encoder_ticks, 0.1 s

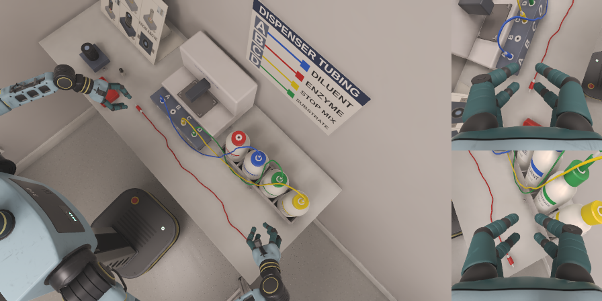R joints -12 63 22 82 103 -75 -1, 466 -488 197, 49 51 -71, 86 -43 28, 24, tips 19 -20 131, 19 20 131, -19 20 131, -19 -20 131. L joints 2 60 -12 113 81 -54 29, 483 238 159, 43 -55 -71, -90 -28 -33, 24, tips 19 20 131, 19 -20 131, -19 -20 131, -19 20 131. Torso joints 769. Base. Camera 393 -377 1197, 19 17 -97, 67 -74 1
1915,2770,2301,2983,3224,1197,2042,24,19,-20,131,19,20,131,-19,20,131,-19,-20,131,2065,2730,1911,3330,2975,1435,2373,24,19,20,131,19,-20,131,-19,-20,131,-19,20,131,769,0,0,2048

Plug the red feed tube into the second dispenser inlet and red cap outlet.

2008,2872,2134,2921,3173,1155,1979,24,18,-20,131,19,21,131,-19,20,131,-19,-20,131,2290,2688,1759,3266,2885,1216,2409,24,19,21,131,19,-20,131,-19,-21,131,-19,20,131,769,0,0,2048
